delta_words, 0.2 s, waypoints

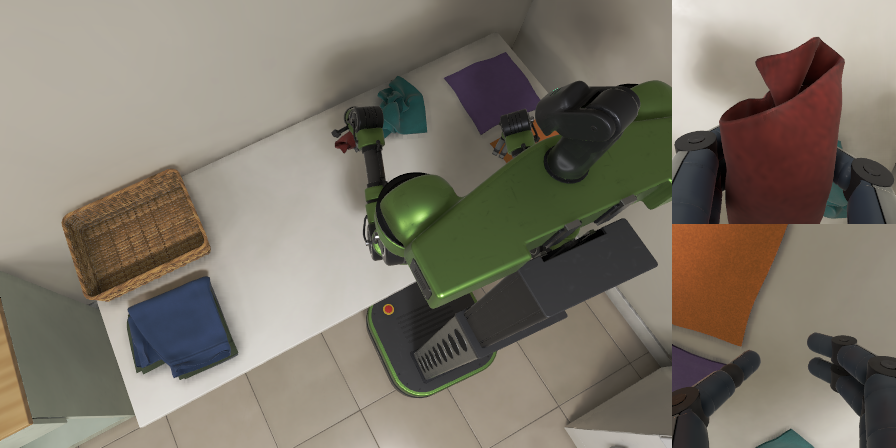R 512 1420 821, 0 100 -1, -52 -1 -85, 39, tips 0 -28 145, 12 27 147, -12 27 147. L 22 1373 819, 1 100 -1, -44 1 90, 7, tips 0 11 143, 12 -13 144, -12 -13 145. Base. Camera 1560, -3 93 36, 100 3 0

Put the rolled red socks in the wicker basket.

R left 2 up 1 near 1 tipaway 0 open 1t500500500i500500500m500500500 L left 3 near 1 tipaway 0 close 7t500477486i500520491m500520491 B500520500
